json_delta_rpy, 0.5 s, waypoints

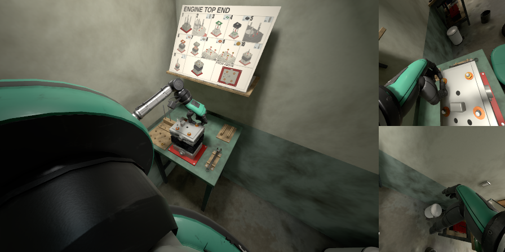R 378 -440 493, 0 0 -100, 100 0 0, 96, tips 15 -12 123, 21 106 124, 4 106 125, -13 107 122, -28 104 102. L 422 340 188, 1 0 -100, -47 88 0, 2, tips 18 -34 106, 18 -58 108, 6 -45 63, -10 -42 56, -22 -42 51. Base. Head 43 45. Camera 64 55 641, 51 48 -71, 68 -73 -1

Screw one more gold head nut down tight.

{"right": {"position": {"x": -0.3, "y": 0.1, "z": -0.2}}, "left": {"position": {"x": -0.3, "y": 0.1, "z": -0.3}, "rotation": {"roll": -0.2, "pitch": -0.1, "yaw": -13.6}, "grip": 0.01, "thumb": {"thumb_x": 0.2, "thumb_y": -2.0, "thumb_z": -0.9}, "index": {"index_x": 1.0, "index_y": 5.9, "index_z": -3.0}, "middle": {"middle_x": 0.0, "middle_y": -0.2, "middle_z": 0.2}, "ring": {"ring_x": -0.5, "ring_y": -1.3, "ring_z": -0.1}, "little": {"little_x": 0.4, "little_y": 0.0, "little_z": 0.0}}, "base": {"forward": 0.0, "left": 0.1, "turn_left": 0.0}}
